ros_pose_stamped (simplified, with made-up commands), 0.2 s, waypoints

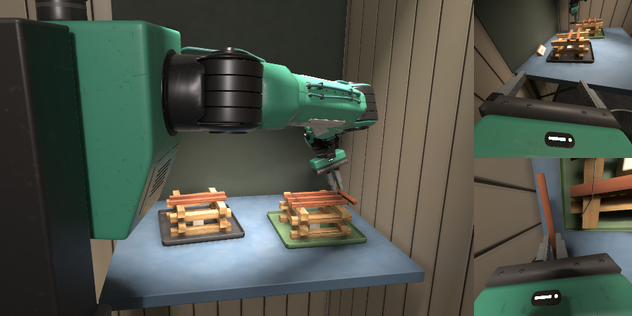R 717 -550 87, -3 -35 -94, -29 90 -33, 12. L 447 242 113, 57 -79 -24, -81 -49 -30, 110. Base. Camera -540 -313 510, 96 8 -25, 8 -100 0
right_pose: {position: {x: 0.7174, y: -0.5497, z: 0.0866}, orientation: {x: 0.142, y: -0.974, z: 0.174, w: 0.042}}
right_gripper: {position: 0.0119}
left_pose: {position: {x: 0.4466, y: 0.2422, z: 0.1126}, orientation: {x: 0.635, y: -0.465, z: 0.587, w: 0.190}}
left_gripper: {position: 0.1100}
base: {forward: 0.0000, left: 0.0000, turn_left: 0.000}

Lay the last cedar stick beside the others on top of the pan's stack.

right_pose: {position: {x: 0.7165, y: -0.5470, z: 0.0919}, orientation: {x: 0.142, y: -0.974, z: 0.174, w: 0.042}}
right_gripper: {position: 0.0000}
left_pose: {position: {x: 0.4464, y: 0.2423, z: 0.1127}, orientation: {x: 0.634, y: -0.466, z: 0.587, w: 0.190}}
base: {forward: 0.0001, left: 0.0001, turn_left: 0.000}
